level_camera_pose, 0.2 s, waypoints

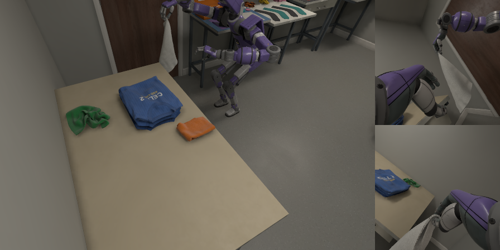R -145 599 1597, -27 94 -21, -76 -34 -55, 0, tips 17 43 122, 21 56 125, 4 54 124, -13 51 122. L 105 796 1451, -68 67 31, 66 74 -14, 52, tips 15 -13 125, 21 -81 125, 4 -81 125, -13 -81 122. Base. Camera 1697, 1 73 69, 100 -2 0
R464650649473594479424466445000t500500500i500500500m500500500r500500500 L526699613432567531566574486052t500500500i500500500m500500500r500500500 B500500500

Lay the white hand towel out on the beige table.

R464650649471594482420466450000t501516493i499487495m500496499 L525701615427562530564577497053r500499500
